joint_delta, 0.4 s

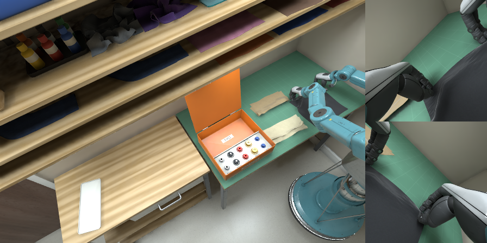R joints 38 11 -26 59 14 -52 15, 606 -194 15, -1 0 -100, 100 8 -1, 6, tips 15 31 124, 21 53 126, 4 51 126. L joints 56 -8 -69 38 12 -53 65, 589 -6 16, -1 -1 -100, -100 -8 1, 0, tips 15 -39 125, 21 -55 127, 4 -48 126. Torso joints 366. Base. Camera 3 845 1178, 56 -8 -83, -38 -91 -16

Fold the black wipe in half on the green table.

R501498499488499507499494t501520494i499486494m500492497 L499494500484505507494500t500493500i500510497m500502499 B500500500
